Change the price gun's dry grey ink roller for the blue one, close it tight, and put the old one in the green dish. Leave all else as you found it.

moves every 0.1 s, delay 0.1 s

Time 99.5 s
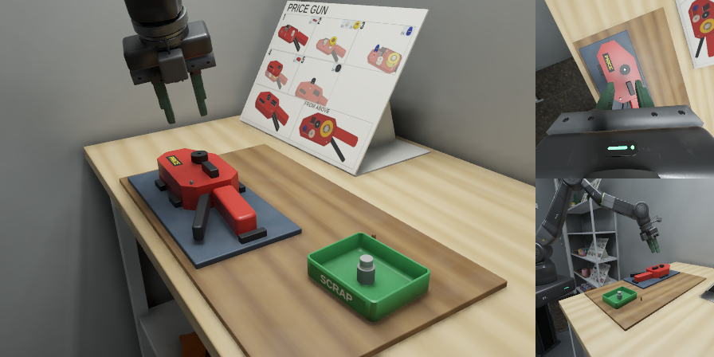C524 R467547419506593537597486520037e444449317

hold
hold
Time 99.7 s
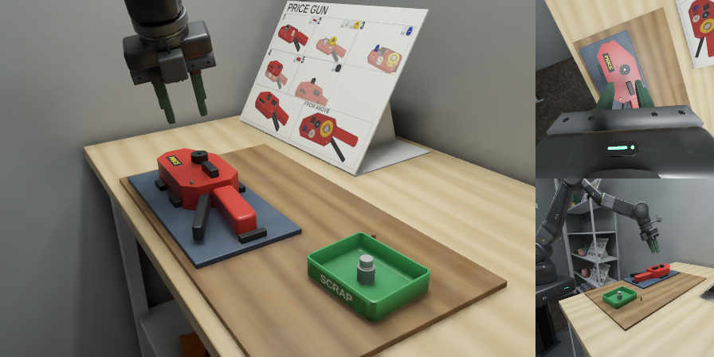C524 R467547419506593537597486520037e444449317

done
